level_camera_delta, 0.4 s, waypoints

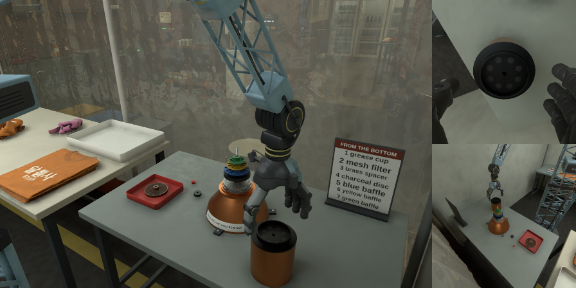R 134 505 636, 0 100 0, 86 0 51, 132, tips 0 -78 176, 30 77 178, 0 77 178, -30 77 178. Camera 693, -1 42 91, 100 3 0

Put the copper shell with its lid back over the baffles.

R500595499500500500501t500500500i500500499m500500500r500500499
